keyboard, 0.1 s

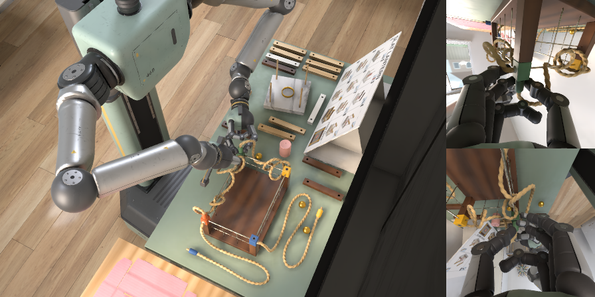R -63 1264 753, 24 84 49, -90 1 43, 15, tips 0 -17 145, 23 19 147, 0 16 147, -23 -21 97. L -21 1313 807, 0 5 -100, 100 3 0, 11, tips 0 14 144, 23 -25 146, 0 -14 149, -23 22 97. Base. Camera 1442, -5 85 52, 100 6 0

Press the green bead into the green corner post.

R> x1 L> x11
